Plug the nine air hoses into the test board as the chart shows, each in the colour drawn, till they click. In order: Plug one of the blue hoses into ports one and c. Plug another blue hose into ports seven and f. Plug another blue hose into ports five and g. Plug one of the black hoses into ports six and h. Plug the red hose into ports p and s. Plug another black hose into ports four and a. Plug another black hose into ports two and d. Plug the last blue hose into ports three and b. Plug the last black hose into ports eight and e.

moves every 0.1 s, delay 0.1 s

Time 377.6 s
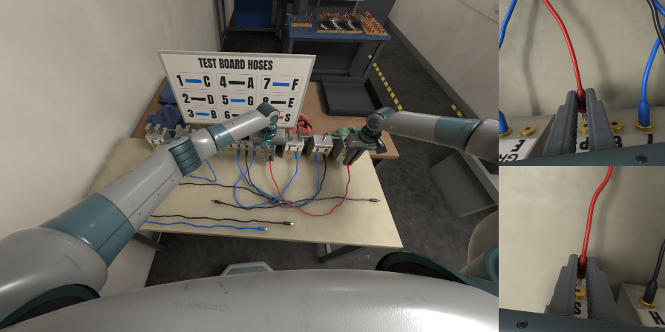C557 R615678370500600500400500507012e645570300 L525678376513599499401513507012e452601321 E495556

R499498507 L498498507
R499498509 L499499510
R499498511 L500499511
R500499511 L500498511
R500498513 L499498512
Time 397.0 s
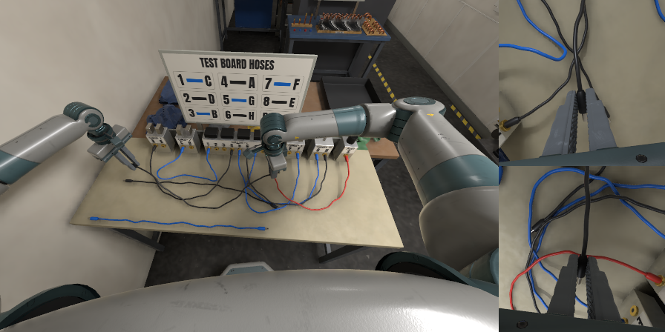C557 R523657346510599506471497596012e602579333 L385657355504600501459503409012e350584272 E495556

R453478554503473503500 L538478548503527498500
R447486540503470503500 L540486533503529498500
R443493525504469503500 L541492518503531498500
R441497512504468503500 L541497504503532498500
R440499505504467503500 L541498498503533497500
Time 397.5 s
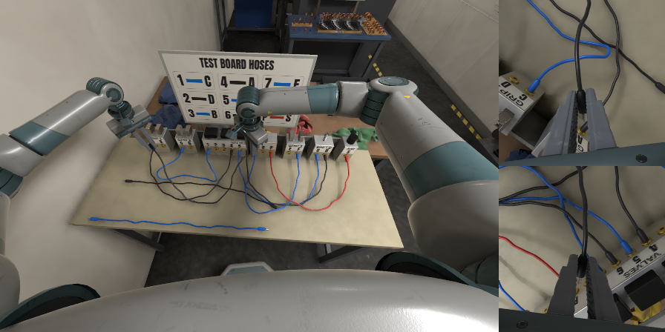C557 R501650365503599512434493574012e584571340 L401651371508600502424508435012e361583290 E495556

R439499503503467503500 L541498496503533497500
R440500504503467503500 L541500497502532497500
R440507509503468503500 L541507501502532497500
R442517514503469503500 L541517507502531497500
R450534521503472503500 L537533515502528497500
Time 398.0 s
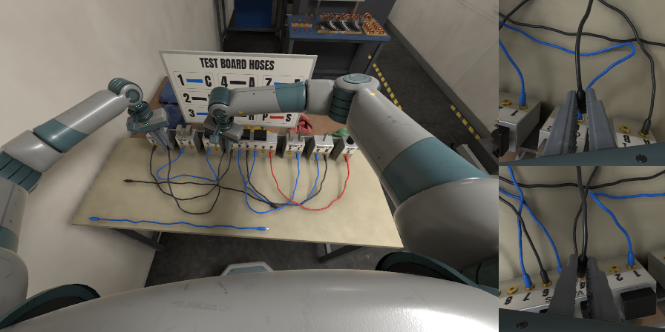C557 R474652368492599515406488533012e564571343 L419652371513599501403513480012e367585295 E495556

R460548526503477503500 L530548521502523498500e536519524
R476555526502485502500 L521555522502515499500
R489553523 L512552521
R498541515502497501500 L505539515501502500500
R501528508 L502526508
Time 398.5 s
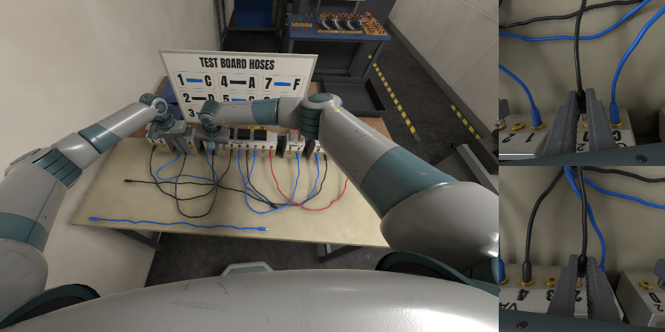C557 R460672379486598514401485507012e547581339 L429672380516599498402516507012e381593303 E495556

R502514503 L500513503
hold
hold
hold
hold
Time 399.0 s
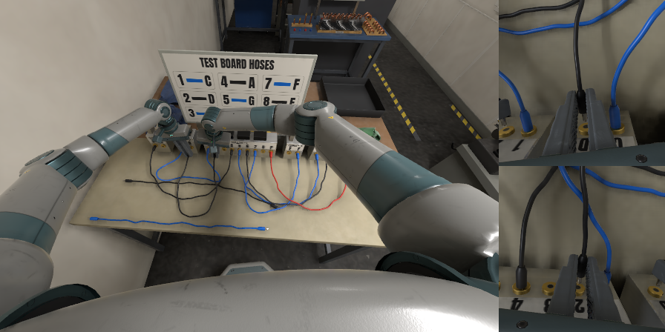C557 R460677381486598515401485506012e545585338 L429678382516599499402516506012e385596305 E495556

hold
hold
hold
hold
hold
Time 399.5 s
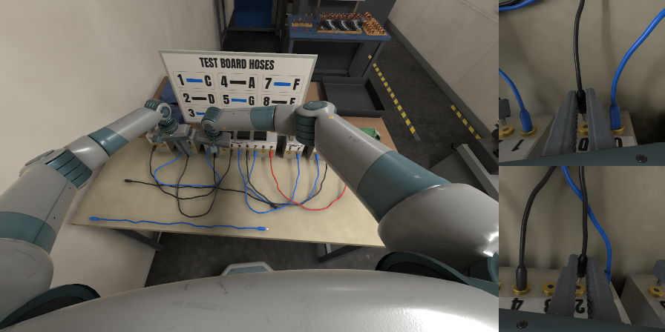C557 R460677380486598515401485506012e545585338 L429678382516599499402516506012e385596305 E495556

hold
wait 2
R501499500 L502498501
R501499503 L502498504
R502499507 L502498507
R502499510 L502498510
